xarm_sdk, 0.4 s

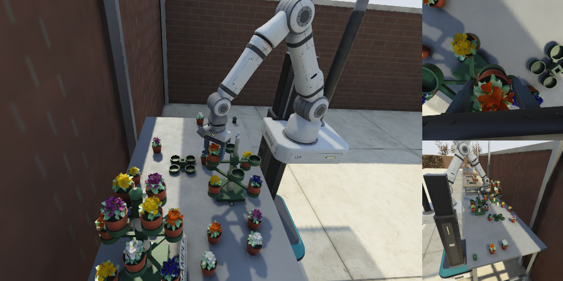R 201 -429 961, 0 0 -100, -63 -78 0, 62. Base. Camera 914 -534 1506, -83 10 -55, 8 99 7
arm.set_servo_cartesian([201.1, -428.7, 961.2, 180.0, 0.1, -39.2])
arm.set_gripper_position(480)
base.move(0.0, 0.0, 0.0)

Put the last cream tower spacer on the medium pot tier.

arm.set_servo_cartesian([201.2, -428.7, 976.4, 179.9, 0.0, -39.2])
arm.set_gripper_position(513)
base.move(-0.2, 0.0, 0.0)
